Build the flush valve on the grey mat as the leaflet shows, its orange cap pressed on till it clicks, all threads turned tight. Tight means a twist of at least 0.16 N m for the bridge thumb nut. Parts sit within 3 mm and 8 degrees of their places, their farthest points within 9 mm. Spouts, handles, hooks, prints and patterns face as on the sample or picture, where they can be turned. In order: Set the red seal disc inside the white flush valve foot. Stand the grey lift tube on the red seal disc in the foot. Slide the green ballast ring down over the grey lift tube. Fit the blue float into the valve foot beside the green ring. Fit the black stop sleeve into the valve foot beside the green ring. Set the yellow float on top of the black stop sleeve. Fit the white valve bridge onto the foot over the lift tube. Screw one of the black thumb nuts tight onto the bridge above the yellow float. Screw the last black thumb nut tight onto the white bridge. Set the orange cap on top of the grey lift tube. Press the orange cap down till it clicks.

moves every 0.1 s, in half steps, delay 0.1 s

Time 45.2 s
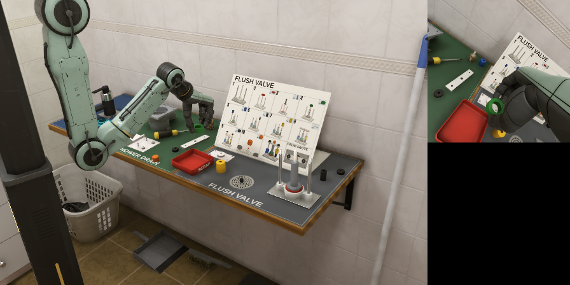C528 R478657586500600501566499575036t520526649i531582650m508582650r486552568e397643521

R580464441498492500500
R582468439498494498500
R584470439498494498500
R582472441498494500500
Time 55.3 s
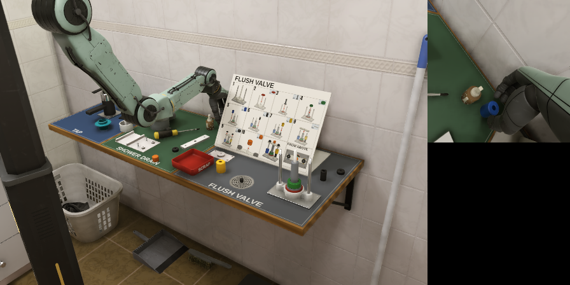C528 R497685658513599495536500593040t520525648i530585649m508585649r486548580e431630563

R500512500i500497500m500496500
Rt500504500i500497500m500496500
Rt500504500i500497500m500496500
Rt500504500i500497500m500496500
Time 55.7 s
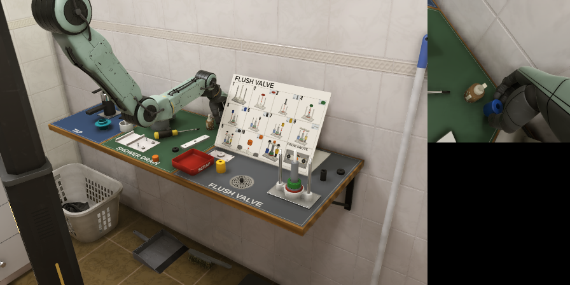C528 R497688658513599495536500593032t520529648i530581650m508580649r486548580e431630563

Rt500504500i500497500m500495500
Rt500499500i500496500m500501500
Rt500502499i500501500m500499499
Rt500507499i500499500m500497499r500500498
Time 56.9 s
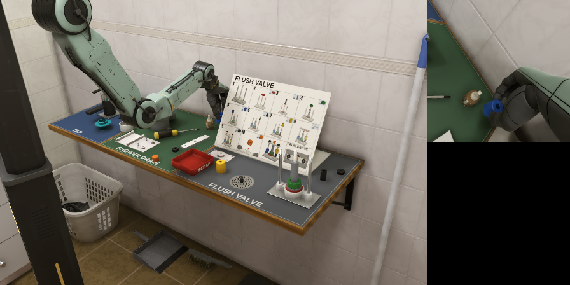C528 R494675657514599497530498595026t520532649i530579649m508577650r486549572e430631561

R487402457506488497500t500511498i499495499r500501497
R492410443506490497500
R501418430506492495500m500494498r500501498
R506428421507494493500
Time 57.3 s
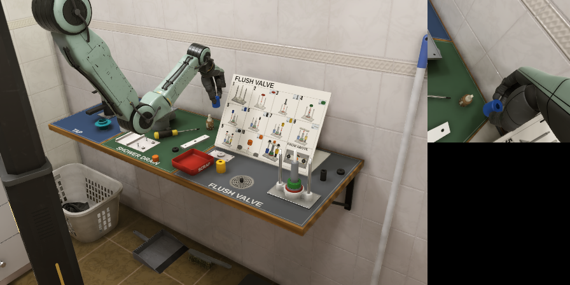C528 R491653649518598504521492597026t520533649i530578650m508577650r486550569e429633556

R511438412507496493500
R514446406508498495500
R518452404508500495500
R522456401506500495500
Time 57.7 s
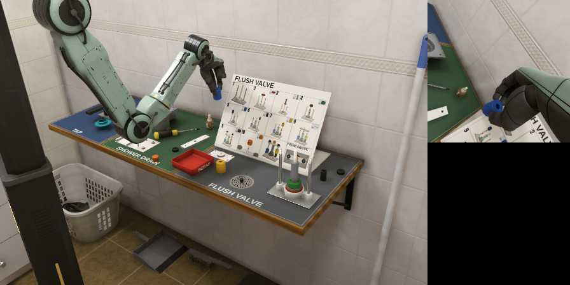C528 R493639630523597512517484597026t520533649i530578650m508577650r486551567e427636546

R526460401506502495500
R532462402506502495500
R534466402504502496500
R540468403
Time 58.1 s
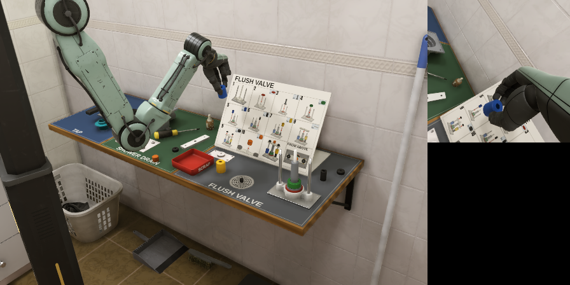C528 R499629609527595517517478596026t520533649i530578650m508577650r486551567e427638538

R544472405500504500500
R550476406
R555480408498504500500
R559482409496506502500
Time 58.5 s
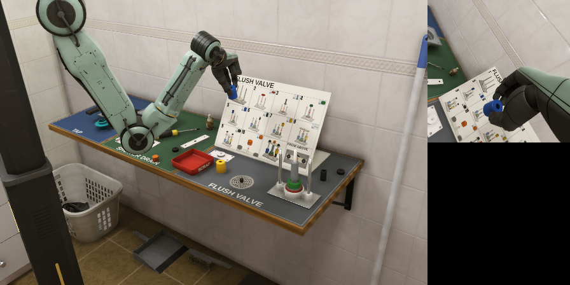C528 R508623587529594518518476595026t520533649i530578650m508577650r486551567e434637532

R561484411494506505500
R565488413494506505500
R568492416492508505500
R570496418492508505500
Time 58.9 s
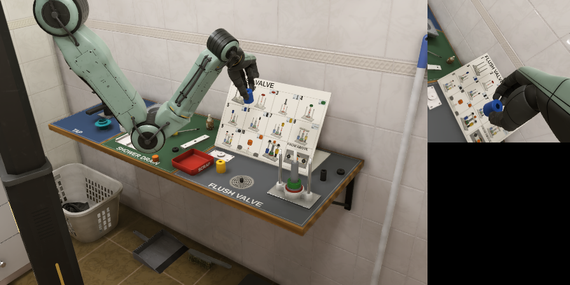C528 R522620567527595515522479595026t520533649i530578650m508577650r486551567e445632525

R572496420492506505500
R570498420491506507500
R570506422491508507500
R565524427491510507500
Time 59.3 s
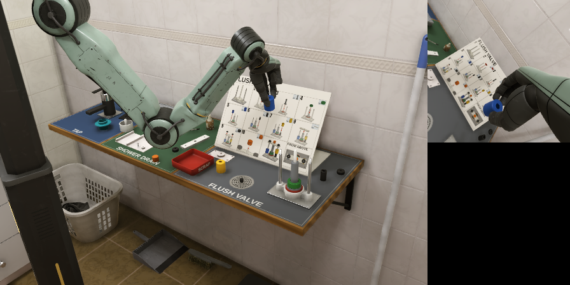C528 R537619549523597508528485595026t520533649i530578650m508577650r486551567e458625518

R544556445489512507500
R521582472487510509500
R496592498489508507500t499510497r500501500
R483584514492508505500
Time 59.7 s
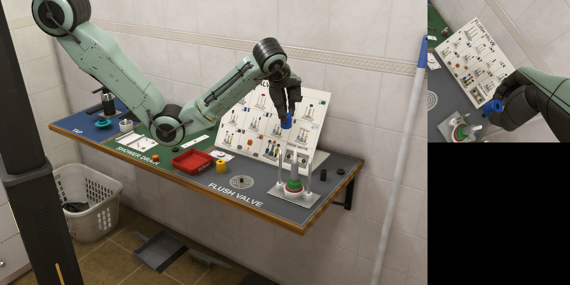C528 R547630536515599500536495593026t520533649i530578650m508577650r486551567e461622515

R482562516494506503500
R487536511496502500500
R494516505
R498506500
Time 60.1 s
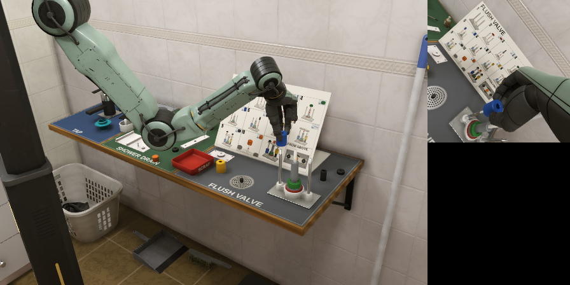C528 R544644538513599495539500592026t519533648i530578650m508577650r486552567e454627518

hold
hold
R498504500502500498500
R498508498504500496500
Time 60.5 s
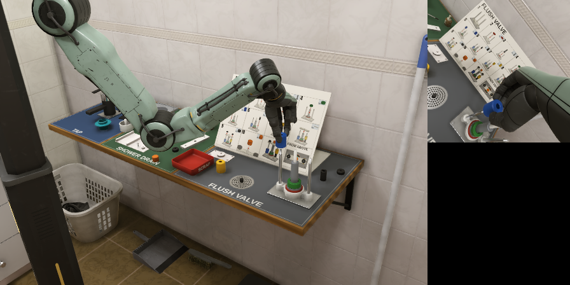C528 R544645538513599495539500592026t519533648i530578650m508577650r486552567e454628518

R498514498504500496500
R498520500
R498526500
R500526500
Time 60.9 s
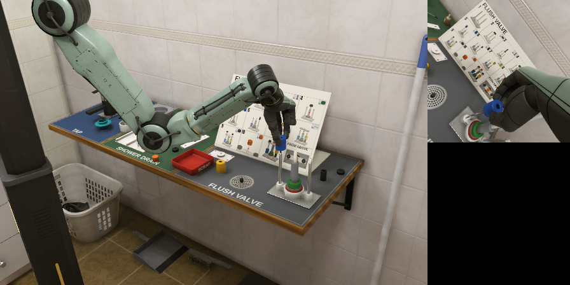C528 R544648538515599497539497592026t519533648i530578650m508577650r486552567e451629518

R500524500
R500526500
R500536500
R500546500
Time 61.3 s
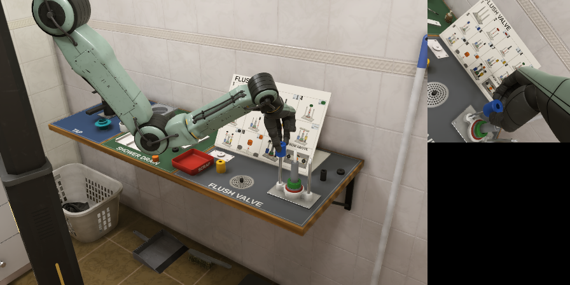C528 R544654538515599497539497592026t519533648i530578650m508577650r486552567e449630518

R500554502
R500560500
R498562500
R498560500
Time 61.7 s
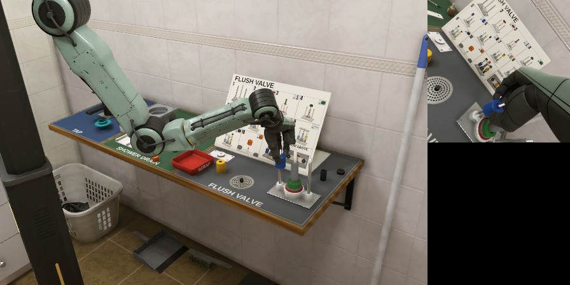C528 R544666538515599497539497592026t519533648i530578650m508577650r486552567e446632518

R500550500
R500540500
R498526500
R498516500
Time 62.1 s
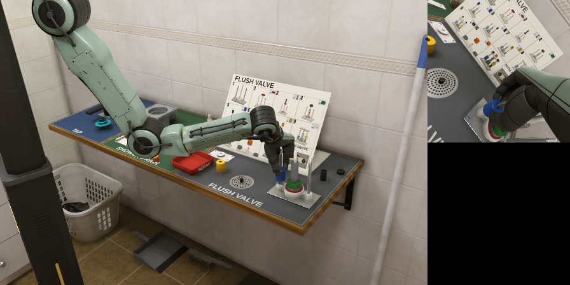C528 R544678538515599497539497592026t519533648i530578650m508577650r486552567e443633518

hold
R500502500
hold
Rt501510498
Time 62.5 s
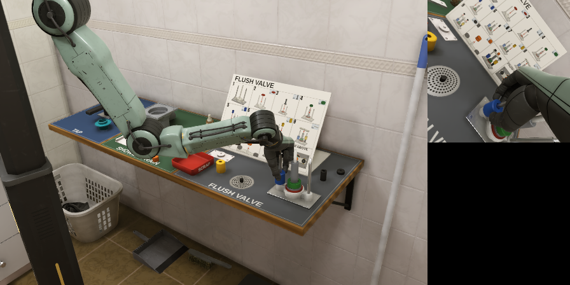C528 R544680538515599497539497592026t519533648i530578650m508577650r486552567e443633519

Rt501508498i500497499m500495498
R500500500t500503500i500499500m500498500
R500502500t499500500i500501500m500501500
Rt500499500
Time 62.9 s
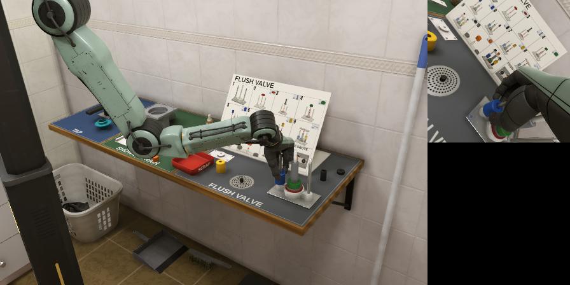C528 R544680538515599497539497592027t519532649i531579650m508578650r486552567e443633519

Ri500501500m500501500
Rt500499500i500501500m500501500
Rt500497500i500503500m500503500
Rt500494500i500505500m500508500r500499503
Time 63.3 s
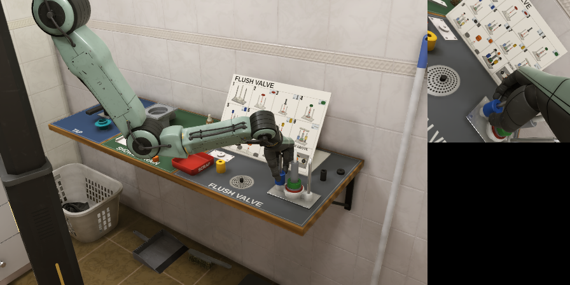C528 R544680538515599497539497592030t519531649i531580650m508579650r486552567e443633519

R500494500t500496500i500505500m500507500r500499506
R500482500m500504500r500499506
R500464500r500499507
R498440500r500499506
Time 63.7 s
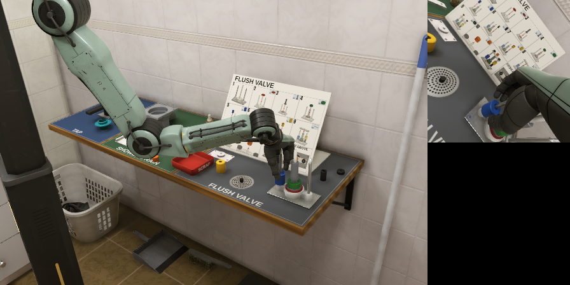C528 R544677538515599497539497592040t519526648i531585650m508586650r486550573e443633519

R500420500r500498505
R500408500
R502402502
R506400503502504502500
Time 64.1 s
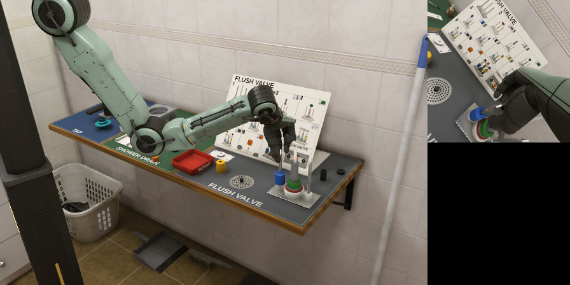C528 R544659538516599497539497592041t519526648i531586650m508586650r486548579e446632518

R517416506502510502500
R537456512503520506500
R554490518503530508500
R560508520501532506500
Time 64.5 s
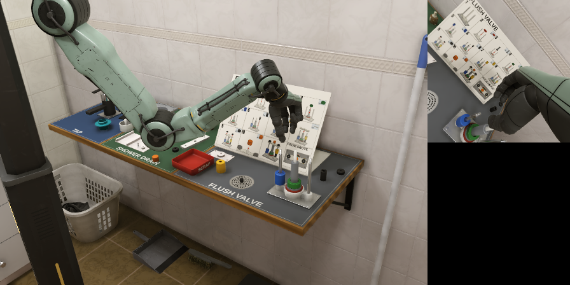C528 R549645540513599497550497587041t519526649i531586650m508586650r486548579e454627518

R558518520502534504500
R558528520502534504500
R558540520502534504500
R558552518504534504500
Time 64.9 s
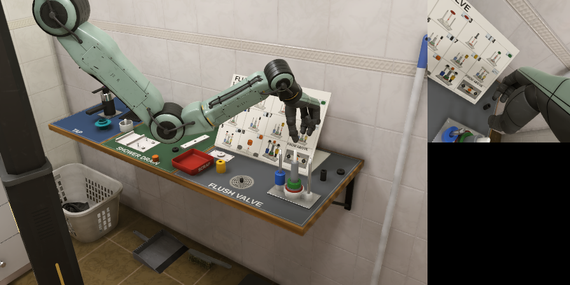C528 R562649545507600496570498571041t519526649i531586650m508586650r486548579e460624522

R558564518504534504500
R558576518504532502500
R556580518502530502500
R550576517502530502500
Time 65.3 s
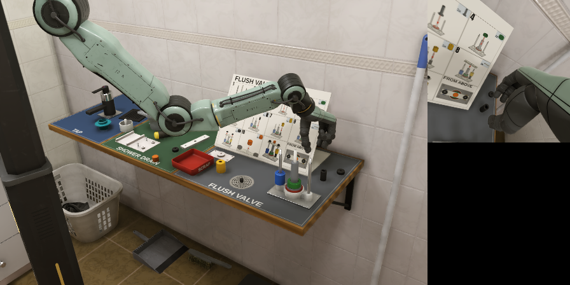C528 R575664549501600498586500551041t519526649i531586650m508586650r486548579e465620525

R542564516502526500500
R527544509502518498500
R517526504502510498500
hold
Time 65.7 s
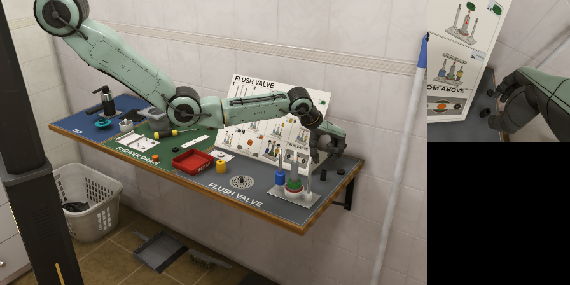C528 R583676551499600500593501536041t519526649i531586650m508586650r486548579e471614529

hold
hold
hold
hold
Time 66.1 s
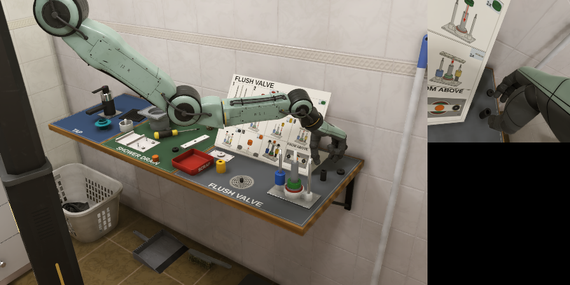C528 R584677551500600500593500535041t519526649i531586650m508586650r486548579e472613529

R500514500t501501500m500498499
R500528500t501504500i500496500m500495499
R498534502t500505500m500495500
R498536502i500496500m500496500
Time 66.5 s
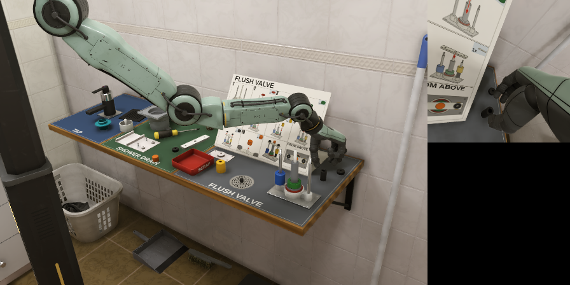C528 R584681552500600500593500536036t520528649i531584650m508583649r486548579e472613529

R500536500t500504500i500496500m500496500
R500530500t500504500i500496500m500495500
R500520500i500496500
R500512500t500504500i500496500m500496500
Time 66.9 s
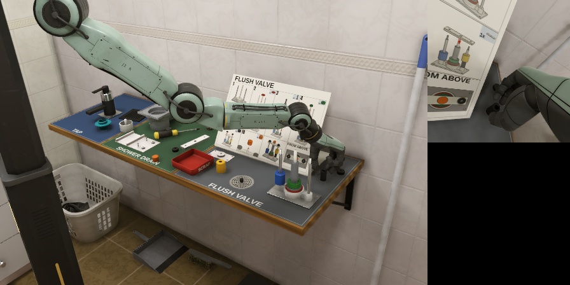C528 R583688552500600500593500536026t520533649i531579650m508578650r486548579e473612529

R500506500t500504500i500496500m500495500
Rt500504500i500496500m500495500
Rt500504500i500496500m500495500
Rt500504500i500496500m500495500
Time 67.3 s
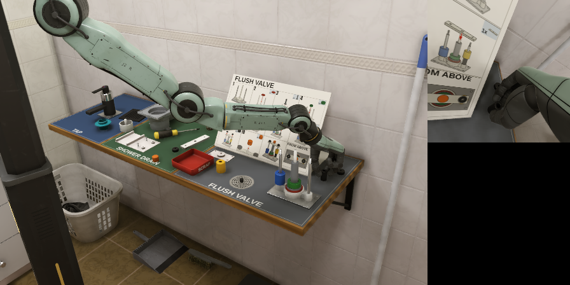C528 R584689552500600500593500536016t520537649i531574650m508572650r486548579e474611529

Rt500499500i500495500m501500500
Ri500495500m500501500
Rt500505499i500499500m500497499
Rt501511497i499499499m499495498r500501498
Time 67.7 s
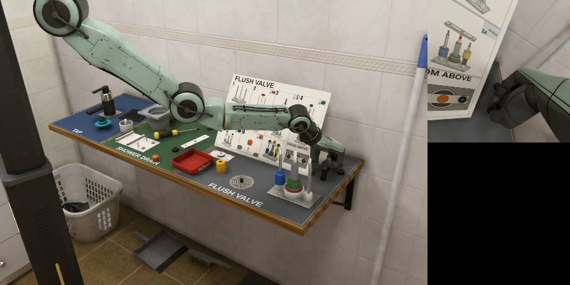C528 R584689552500600500593500536015t519536649i531569650m508571650r486548579e474611529

R500498500t501509498i499501499m500496499r500500496
R500486500i499498499
R498470498t500507498i500496498m500496498r500500497
R493450489500502500500t500508498r500500497
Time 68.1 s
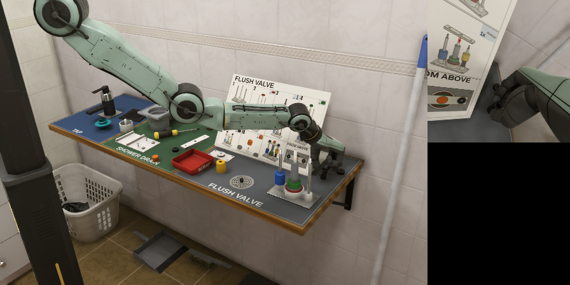C528 R584687552500600500593500536013t520539648i530572650m508571650r486548576e473612529

R488434479m499495498r500500497
R481426472500504500500t500510498i499496499r500501497
R476420460500506502500t500511497m500494498r500501497
R471416453500508502500t501511497i499495499r500501497
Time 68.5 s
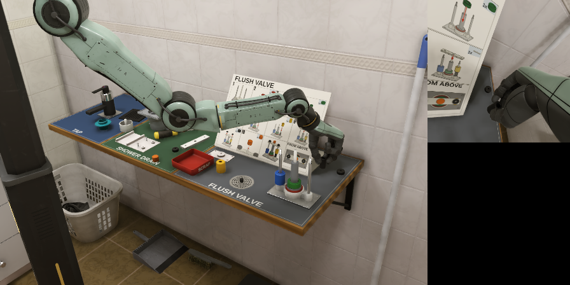C528 R580672547501600500594499533012t520540649i531571649m508570650r486549572e468617527

R468412449500508502500r500501497
R468408449500508502500
R468406447498506502500r500501498
R466420445498508502500
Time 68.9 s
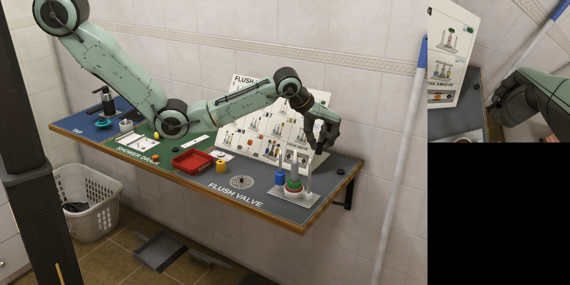C528 R573652536501600500596499527011t520540649i531571650m508570650r486550569e463621523

R463454440500510502500
R466488443500508504500
R478512462500506502500
R490522481
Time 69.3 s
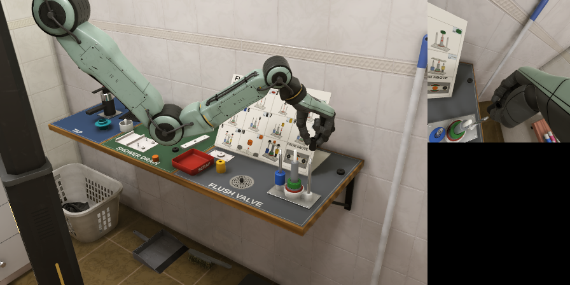C528 R566644524501600500598499521011t520540649i531571650m508570650r486551568e460623519

hold
R500502500498500502500
hold
hold
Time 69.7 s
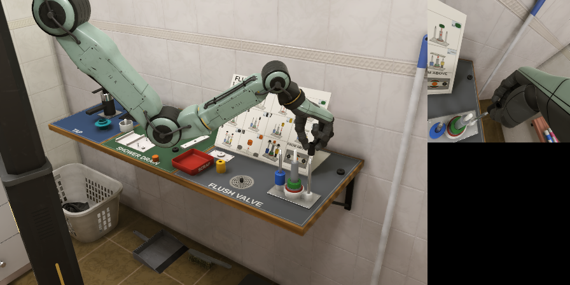C528 R565646522500600500598500521011t520540649i531571650m508570650r486551568e458625518

R498506498500500498500
R498514498498500496500
R498520498498500496500
R498522498
